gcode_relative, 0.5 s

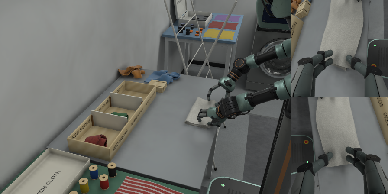R 266 -103 29, 46 48 -75, 88 -12 46, 30, tips 0 -25 146, 12 22 147, -12 23 147. L 264 97 30, 49 -47 -73, -86 -14 -49, 30, tips 0 24 145, 12 -23 146, -12 -23 147. Base. Camera 89 1230 800, 34 -80 -50, -92 -39 -1

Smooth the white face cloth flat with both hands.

T1 G91 G1 X0.7 Y0.3 Z10.8 A-0.2 B1.2 C0.0 S33.9
T1 M100 (index) 0.0 2.2 0.1
T1 M100 (middle) 0.0 1.9 0.1
T2 G91 G1 X1.2 Y-0.2 Z11.3 A-0.2 B1.1 C-0.5 S33.3
T2 M100 (thumb) 0.0 2.4 -0.1
T2 M100 (index) 0.0 -1.4 0.1
T2 M100 (middle) 0.0 -1.9 0.1
